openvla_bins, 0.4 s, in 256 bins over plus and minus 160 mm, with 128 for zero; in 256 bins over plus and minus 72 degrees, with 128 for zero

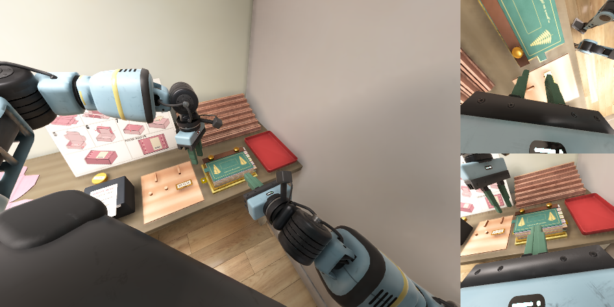R 55 73 461, -39 -39 83, 91 -32 28, 0. L -117 12 543, 4 76 64, -24 63 -74, 34. Base. Head 22 47. Camera 515, 0 -68 -73

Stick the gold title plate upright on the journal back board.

128 128 128 128 128 128 0 107 143 115 133 107 110 79 128 128 128 128 128
